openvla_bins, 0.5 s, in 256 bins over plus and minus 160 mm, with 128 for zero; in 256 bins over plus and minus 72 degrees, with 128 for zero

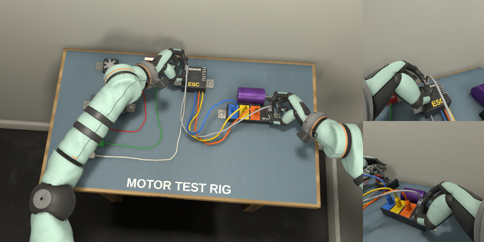R 219 -28 998, -74 14 66, 6 -96 27, 4, tips 16 26 91, 16 48 92, 5 38 54. L 13 -131 1002, 73 25 64, -7 95 -29, 4, tips 17 -27 90, 17 -49 92, 5 -38 52. Base. Camera 979, -1 -31 -95

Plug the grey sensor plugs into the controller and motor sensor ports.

129 129 133 131 127 124 0 128 128 128 128 128 128 128 128 127 128 128 128 128 128 128 0 128 128 128 128 128 128 128 128 128 128 128 128
